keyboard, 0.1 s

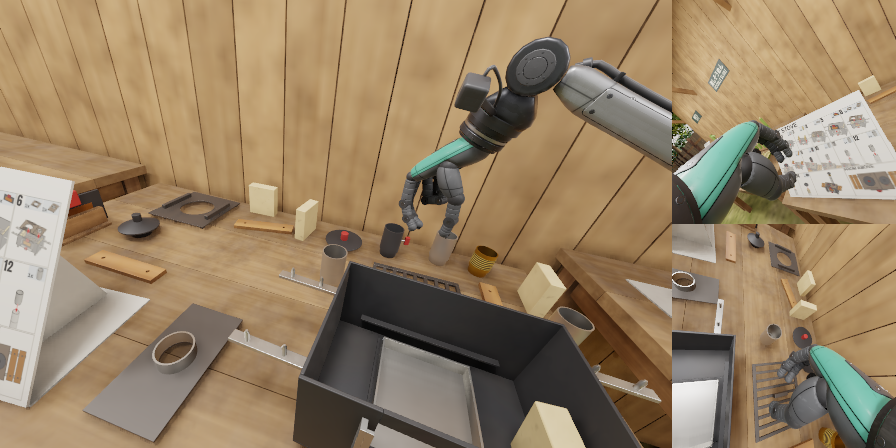R 172 174 335, 18 96 -21, -58 27 77, 36, tips 15 21 125, 24 72 125, 6 72 125, -10 40 66, -21 39 60. L -497 95 63, -12 88 46, 24 48 -85, 20, tips 15 -30 124, 24 -64 125, 6 -65 125, -10 -41 66, -21 -39 60. Base. Head -17 6. Camera 417, 6 49 87, 99 -13 0

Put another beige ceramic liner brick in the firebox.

R> d16 f3 w5 e6 x1
